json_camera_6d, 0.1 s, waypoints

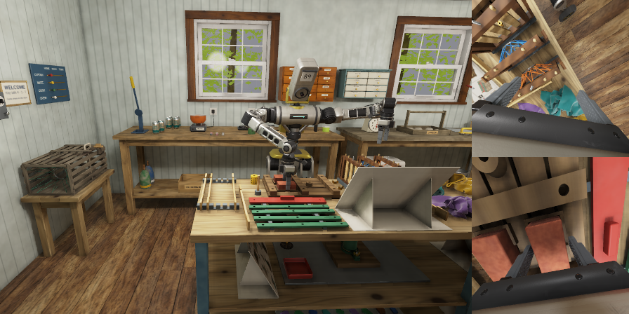R 272 150 1385, -2 96 28, 4 28 -96, 70. L 845 -98 1477, -1 96 28, 69 -20 69, 110. Base. Camera 1403, 1 -96 -28
{"right": {"position": [0.272, 0.150, 1.385], "rotation": [0.999, 0.008, 0.041, 0.037, 0.283, -0.958], "gripper": 0.070}, "left": {"position": [0.845, -0.098, 1.477], "rotation": [-0.722, -0.202, 0.662, 0.692, -0.197, 0.695], "gripper": 0.110}, "base": [0.000, 0.000, 0.000]}

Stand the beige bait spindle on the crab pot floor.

{"right": {"position": [0.264, 0.117, 1.375], "rotation": [0.999, 0.005, 0.047, 0.043, 0.281, -0.959], "gripper": 0.070}, "left": {"position": [0.845, -0.099, 1.478], "rotation": [-0.722, -0.204, 0.661, 0.692, -0.190, 0.697], "gripper": 0.110}, "base": [0.000, 0.000, 0.000]}
